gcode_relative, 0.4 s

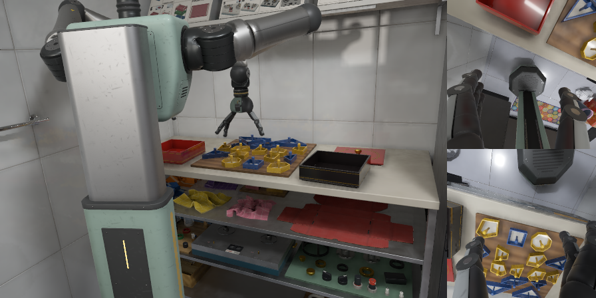R 416 -259 193, 0 0 -100, -1 100 0, 126, tips 0 -76 145, 23 102 129, 0 74 147, -23 102 129. L 470 120 261, 0 0 -100, 0 -100 0, 126, tips 0 76 145, 23 -74 147, 0 -74 147, -23 -74 147. Base. Camera -878 -411 495, 95 17 -27, 16 -98 -7

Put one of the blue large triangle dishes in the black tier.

T1 G91 G1 X0.0 Y-0.3 Z-0.1
M100 (base) 38.6 -53.3 14.0
